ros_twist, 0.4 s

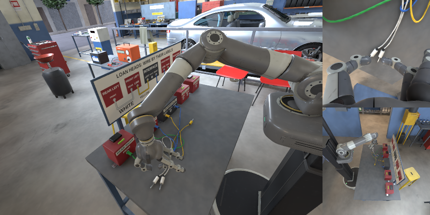R 539 395 74, -9 1 -100, -86 -50 7, 24, tips 0 -25 158, 30 125 157, 0 22 160, -30 123 159. Base. Camera 286 685 679, 44 -69 -58, -87 -49 -8

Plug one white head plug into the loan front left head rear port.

twist: {linear: {x: -0.003, y: 0.024, z: -0.033}, angular: {x: -0.03, y: 0.03, z: 0.07}}
gripper: {position: 0.024}
thumb: {thumb_x: 0.000, thumb_y: 0.000, thumb_z: 0.000}
index: {index_x: 0.000, index_y: 0.000, index_z: 0.000}
middle: {middle_x: 0.000, middle_y: 0.000, middle_z: 0.000}
ring: {ring_x: 0.000, ring_y: 0.000, ring_z: 0.000}
cmd_vel: {linear: {x: 0.000, y: 0.000}, angular: {z: 0.000}}
